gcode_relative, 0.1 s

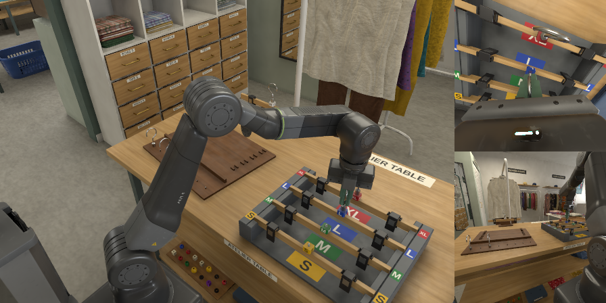R 546 -333 132, 0 0 -100, 34 -94 0, 3. Base. Camera -177 -564 834, 59 54 -59, 65 -76 -5

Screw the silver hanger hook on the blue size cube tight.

G91 G1 X0.1 Y-0.1 Z0.4 A0.0 B0.1 C-11.2 S43.5
